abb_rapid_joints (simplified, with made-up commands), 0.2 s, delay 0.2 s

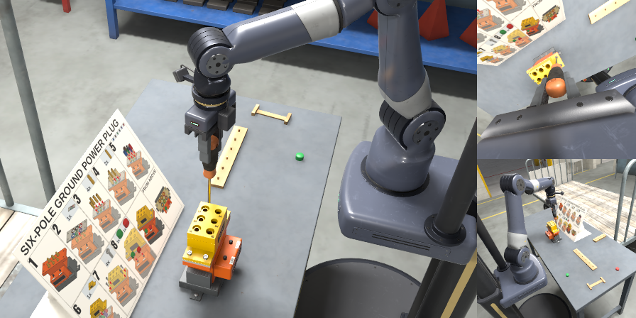R joints -35 28 73 0 80 49, 440 272 1119, -1 0 -100, -23 -97 0, 31. Torso joints 541. Base. Camera 187 1100 1893, 17 -72 -68, -96 -27 4
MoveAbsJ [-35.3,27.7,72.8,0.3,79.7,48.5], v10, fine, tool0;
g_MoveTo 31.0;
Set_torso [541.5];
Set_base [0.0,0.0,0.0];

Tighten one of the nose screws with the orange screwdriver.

MoveAbsJ [-35.4,28.1,72.5,0.1,79.5,105.0], v10, fine, tool0;
g_MoveTo 21.3;
Set_base [-0.1,-0.1,0.0];
